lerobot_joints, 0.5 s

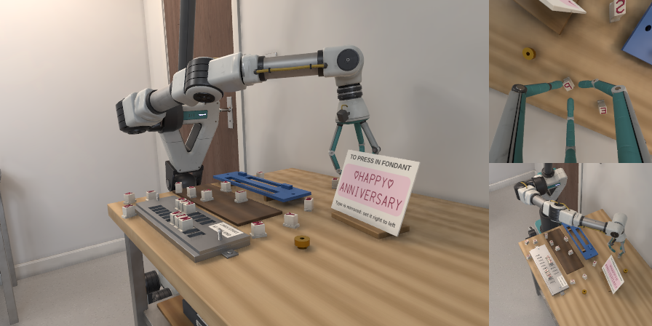R joints 123 -11 -108 35 -63 84 48, 725 201 55, 7 10 -99, -100 8 -6, 39, tips 0 -26 199, 22 13 199, -22 13 200. Torso joints 144. Camera 1302 -502 268, -84 52 -19, 53 85 -4
{"j1.pos": 123.1, "j2.pos": -10.8, "j3.pos": -107.8, "j4.pos": 34.7, "j5.pos": -62.8, "j6.pos": 84.5, "j7.pos": 47.5, "grip.pos": 22, "thumb_x.pos": 0.0, "thumb_y.pos": -25.7, "thumb_z.pos": 199.5, "index_x.pos": 21.8, "index_y.pos": 13.2, "index_z.pos": 199.1, "middle_x.pos": -22.3, "middle_y.pos": 13.0, "middle_z.pos": 199.6, "t1.pos": 144.4}

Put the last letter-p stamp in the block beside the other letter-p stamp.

{"j1.pos": 123.1, "j2.pos": -10.4, "j3.pos": -107.8, "j4.pos": 35.4, "j5.pos": -62.8, "j6.pos": 84.3, "j7.pos": 47.8, "grip.pos": 22, "thumb_x.pos": 0.0, "thumb_y.pos": -25.8, "thumb_z.pos": 199.5, "index_x.pos": 21.8, "index_y.pos": 13.5, "index_z.pos": 199.0, "middle_x.pos": -22.1, "middle_y.pos": 12.8, "middle_z.pos": 199.5, "t1.pos": 144.4}
